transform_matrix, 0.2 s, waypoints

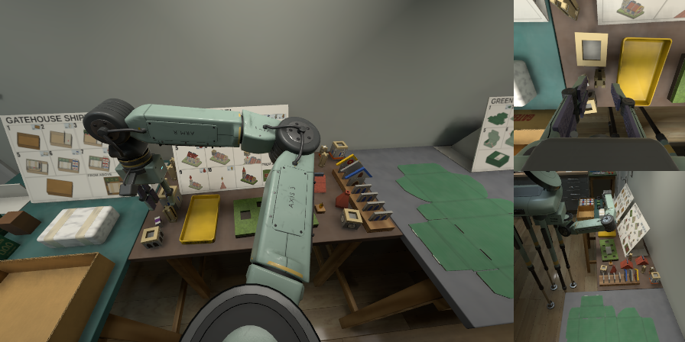R 569 240 946, 0 0 -100, -2 -100 0, 40. Base. Head -5 43. Camera 239 -7 1346, 73 -7 -68, -9 -100 0
matrix: 1.000 -0.015 -0.001 0.569 -0.015 -1.000 0.001 0.240 -0.001 -0.001 -1.000 0.946; gripper: 0.040
base: 0.000 0.000 0.000
head: -0.089 0.746

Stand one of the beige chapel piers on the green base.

matrix: 1.000 0.000 0.000 0.570 0.000 -1.000 0.000 0.240 0.000 0.000 -1.000 0.942
